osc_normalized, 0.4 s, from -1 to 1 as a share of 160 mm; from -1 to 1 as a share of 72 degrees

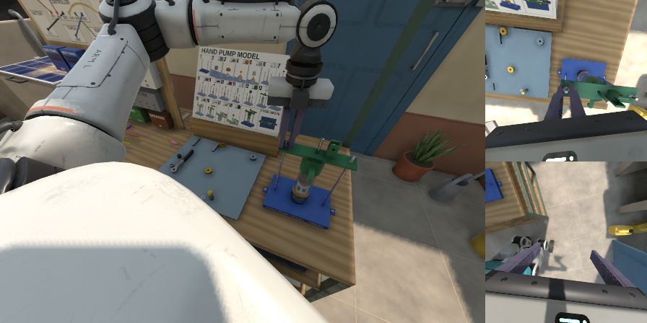R 337 -381 367, 0 0 -100, 0 -100 0, 128. L 477 232 249, 0 0 -100, 61 -80 0, 15. Base. Head 45 46. Camera 127 57 551, 50 49 -71, 70 -71 0

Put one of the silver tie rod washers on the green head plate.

[0.000, 0.000, 0.000, 0.000, 0.000, 0.000, -1.00, 0.000, 0.000, 0.000, 0.000, 0.000, 0.000, 0.52, 0.000, 0.000, 0.000, 0.000, 0.000]
